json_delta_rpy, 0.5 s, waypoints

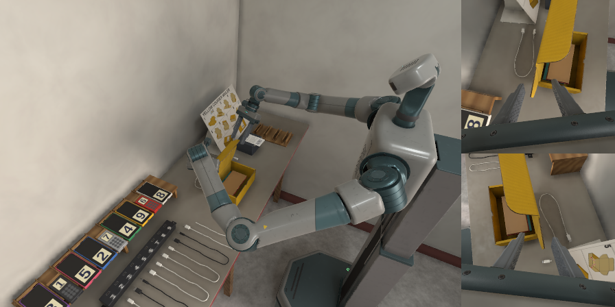R 701 -167 207, 19 46 -87, 92 -39 -1, 60. L 716 133 202, 14 -48 -87, -96 -29 1, 60. Base. Camera 253 928 1096, 31 -70 -64, -91 -42 2

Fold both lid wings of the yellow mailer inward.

{"right": {"position": {"x": 4.1, "y": 10.5, "z": -18.4}, "rotation": {"roll": -0.1, "pitch": -0.3, "yaw": -0.2}}, "left": {"position": {"x": 4.4, "y": -10.2, "z": -16.8}, "rotation": {"roll": 0.2, "pitch": -0.2, "yaw": 0.1}}, "base": {"forward": -0.1, "left": 0.0, "turn_left": 0.0}}
